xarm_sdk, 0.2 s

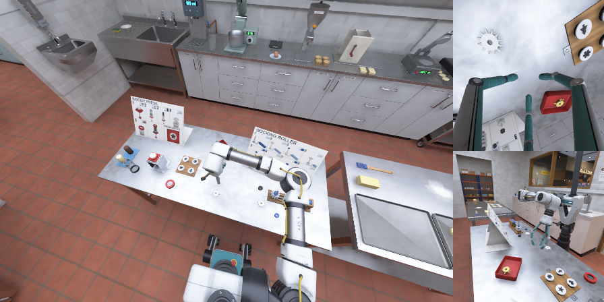R 546 152 78, 30 4 -95, 88 38 30, 55, tips 0 -34 199, 30 17 199, -29 17 199. Camera 150 11 953, 54 11 -83, 20 -98 0
arm.set_servo_cartesian([545.5, 152.3, 77.7, 162.8, 4.4, 112.1])
arm.set_gripper_position(270)
arm.move_thumb(0.0, -34.2, 199.2)
arm.move_index(29.6, 16.9, 199.3)
arm.move_middle(-29.3, 17.5, 199.2)

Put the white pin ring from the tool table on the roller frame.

arm.set_servo_cartesian([481.2, 145.6, 64.5, 172.2, 1.4, 111.1])
arm.set_gripper_position(269)
arm.move_thumb(0.0, -34.0, 199.2)
arm.move_index(29.3, 17.0, 199.3)
arm.move_middle(-28.6, 17.1, 199.1)
